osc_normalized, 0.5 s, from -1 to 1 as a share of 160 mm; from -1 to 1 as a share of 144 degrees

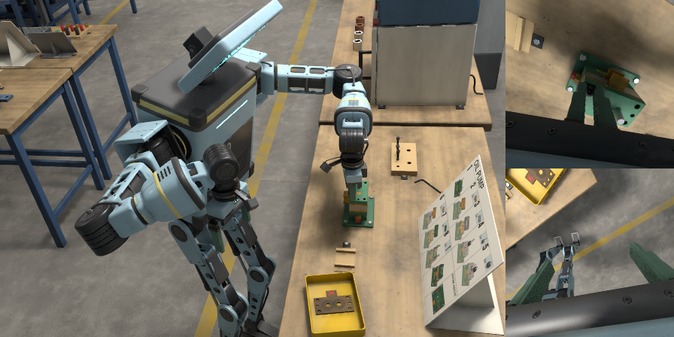R 339 -360 321, 0 0 -100, 0 -100 0, 110. L 450 116 113, -1 1 -100, -50 87 1, 12. Base. Camera 956 -1090 1196, -48 65 -59, 85 52 -11

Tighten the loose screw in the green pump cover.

[0.000, 0.000, 0.000, 0.000, 0.000, 0.000, -1.00, -0.001, 0.000, -0.001, 0.001, 0.006, -0.425, 1.00, 0.000, 0.000, 0.000]
